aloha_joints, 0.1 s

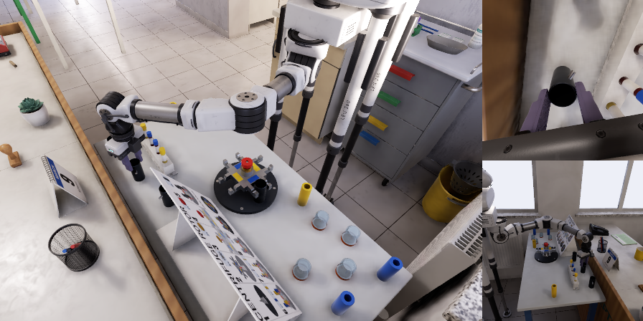R joints -16 96 96 77 83 85 14, 804 -232 79, 0 0 -100, -96 -27 0, 37. Torso joints 611. Base. Camera 1035 432 774, -51 -44 -74, -68 74 2
[-0.274, 1.677, 1.676, 1.335, 1.442, 1.491, 0.251, 0.34, 0.611, 0.000, 0.000, 0.000]

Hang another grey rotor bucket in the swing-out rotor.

[-0.275, 1.686, 1.669, 1.336, 1.435, 1.499, 0.251, 0.00, 0.611, 0.000, 0.000, 0.000]
